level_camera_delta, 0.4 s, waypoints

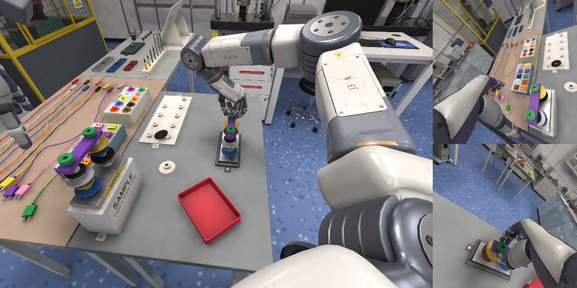R 52 401 560, 0 100 1, 98 0 -19, 22, tips 15 28 124, 23 65 126, 6 66 125, -10 40 66, -21 39 60. L -327 210 267, 0 100 0, 58 0 -81, 96, tips 15 12 123, 21 -106 124, 4 -106 125, -13 -107 122, -28 -104 102. Base. Head -36 45. Camera 538, 0 70 71, 100 0 0

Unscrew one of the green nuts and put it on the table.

R500501500500468500480t504537483i498483493m499483491r500500496l501500496 L500500500 B500500500
